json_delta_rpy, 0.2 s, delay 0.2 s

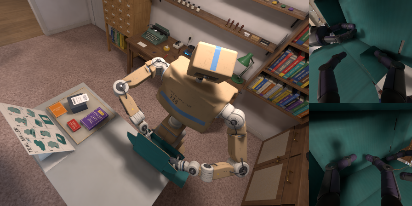R 346 -1 925, 5 47 -88, 8 88 47, 21, tips 0 -18 145, 0 20 146. L 376 94 966, 32 -80 -51, 17 58 -80, 72, tips 0 44 147, 0 -44 147. Base. Camera 677 128 1932, -53 -30 -79, -64 75 15

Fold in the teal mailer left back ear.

{"right": {"position": {"x": -0.3, "y": 0.3, "z": 0.1}, "grip": 0.34}, "left": {"position": {"x": -22.4, "y": 35.5, "z": 4.7}, "rotation": {"roll": -2.3, "pitch": 0.0, "yaw": -0.5}}}
